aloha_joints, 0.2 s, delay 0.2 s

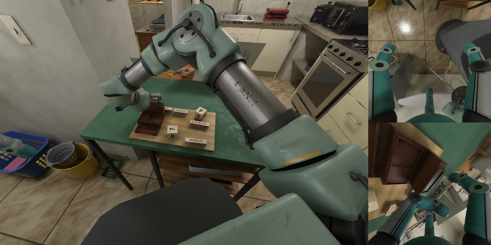R joints 113 -5 -131 83 -125 86 -87, 632 -40 119, 57 -39 -72, 65 -33 69, 70, tips 0 28 102, 46 25 146, -42 24 147. L joints -11 132 47 125 -73 106 -67, 288 255 342, 0 0 -100, 0 -100 0, 142, tips 0 82 147, 71 -41 147, -71 -41 147. Torso joints 343. Base. Head -19 47. Camera 101 -24 528, 64 -23 -73, -33 -94 0
[-0.196, 2.306, 0.824, 2.179, -1.276, 1.844, -1.176, 1.00, 0.000, 0.082, 0.147, 0.071, -0.041, 0.147, -0.071, -0.041, 0.147, 1.973, -0.096, -2.295, 1.443, -2.184, 1.494, -1.513, 0.49, 0.000, 0.028, 0.102, 0.046, 0.025, 0.146, -0.042, 0.024, 0.147, 0.343, 0.000, 0.000, 0.000, -0.335, 0.815]

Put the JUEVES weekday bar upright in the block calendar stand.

[-0.195, 2.306, 0.823, 2.179, -1.276, 1.844, -1.177, 1.00, 0.000, 0.082, 0.147, 0.071, -0.041, 0.147, -0.071, -0.041, 0.147, 1.952, -0.093, -2.295, 1.439, -2.213, 1.498, -1.518, 0.39, 0.000, 0.028, 0.102, 0.041, 0.024, 0.146, -0.037, 0.023, 0.146, 0.343, 0.000, 0.000, 0.000, -0.334, 0.815]
